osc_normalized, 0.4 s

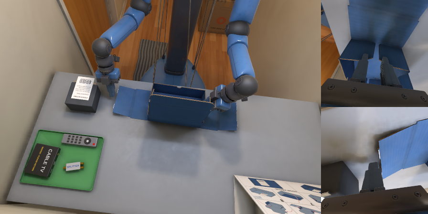R 494 -307 41, 41 12 -90, 0 99 13, 0. L 519 125 82, -3 -38 -92, 100 -3 -2, 30. Base. Camera 923 -73 896, -41 0 -91, -11 99 5

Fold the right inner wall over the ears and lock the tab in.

[-0.002, 0.068, -0.042, 0.101, 0.006, 0.016, 1.00, 0.000, 0.000, 0.000, 0.000, 0.000, 0.000, 0.28, 0.001, -0.001, -0.001]
